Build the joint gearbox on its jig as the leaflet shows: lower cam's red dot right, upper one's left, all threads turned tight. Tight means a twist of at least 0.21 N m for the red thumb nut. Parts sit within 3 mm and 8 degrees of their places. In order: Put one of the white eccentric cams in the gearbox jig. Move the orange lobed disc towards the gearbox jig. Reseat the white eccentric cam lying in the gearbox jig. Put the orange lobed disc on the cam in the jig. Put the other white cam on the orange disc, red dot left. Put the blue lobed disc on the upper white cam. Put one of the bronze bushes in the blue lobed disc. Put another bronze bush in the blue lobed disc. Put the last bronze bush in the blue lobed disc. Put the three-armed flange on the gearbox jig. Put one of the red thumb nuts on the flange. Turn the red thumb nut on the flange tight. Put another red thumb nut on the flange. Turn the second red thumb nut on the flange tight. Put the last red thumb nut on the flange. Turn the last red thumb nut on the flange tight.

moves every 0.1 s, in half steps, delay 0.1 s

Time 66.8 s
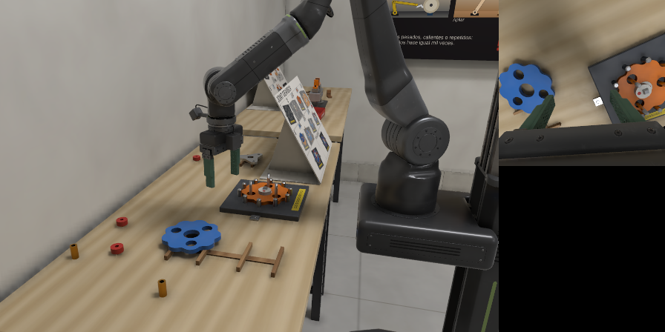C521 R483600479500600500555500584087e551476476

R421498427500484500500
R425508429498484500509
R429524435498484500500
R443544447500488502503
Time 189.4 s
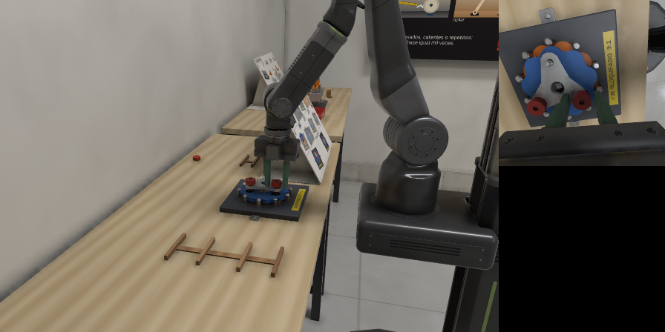C521 R519611499500600500597500477037e560471483

R500500500500386500500
R502498500500386500500
R502498500500386500500
R502500500500386500500
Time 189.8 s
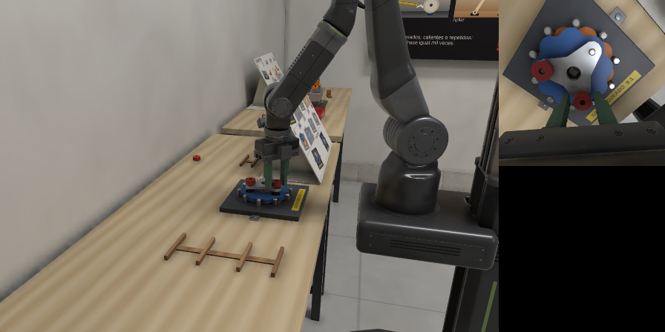C521 R519611499499600500580500560037e560471483

R500500500502386500500
R502500500502384500500
R502500500500384500500
R502500500500386500500
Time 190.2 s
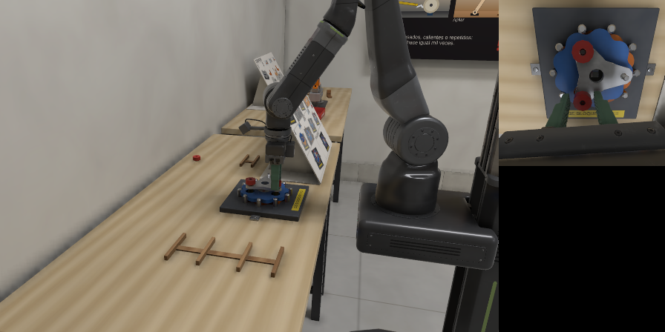C521 R519611499499600500506500600037e560471483

R500498500502386500500
R500498500502386500500
R502498500500386500500
R502500502500386500500
